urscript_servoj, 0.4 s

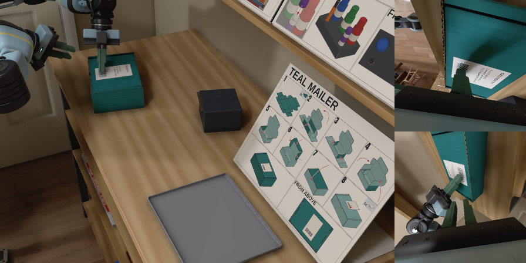R joints 134 30 -93 131 -139 71 10, 503 5 978, 74 43 -52, -57 0 -82, 16. L joints 129 17 -91 67 -64 78 -42, 596 12 908, -12 -43 -90, 99 -5 -11, 0. Torso joints 315. Base. Camera 598 -1408 1667, 17 79 -59, 98 -21 0
servoj([2.3370, 0.5210, -1.6186, 2.2864, -2.4327, 1.2424, 0.1700]) # right
rq_move(217) # right
servoj([2.2428, 0.2919, -1.5866, 1.1779, -1.1099, 1.3578, -0.7406]) # left
rq_move(255) # left
set_torso([0.315])
set_base([0.000, 0.000, 0.0000])

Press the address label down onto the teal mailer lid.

servoj([2.3380, 0.5209, -1.6177, 2.2887, -2.4330, 1.2450, 0.1710]) # right
rq_move(138) # right
servoj([2.2757, 0.2988, -1.5655, 1.1760, -1.0907, 1.4018, -0.7283]) # left
rq_move(162) # left
set_base([0.000, 0.000, -0.0001])
